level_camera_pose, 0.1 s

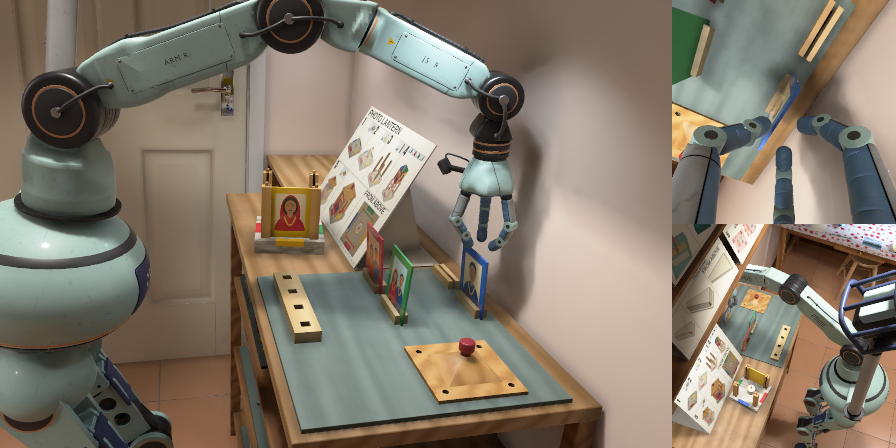R 281 388 996, 5 100 1, 97 -5 26, 31, tips 0 -23 147, 20 12 147, -20 12 146. Base. Camera 533, 2 35 94, 100 -6 0
R570597499505600501597495526031t500500500i500500500m500500500 B500500500

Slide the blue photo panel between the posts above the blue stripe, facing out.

R570598499505600501596494526031
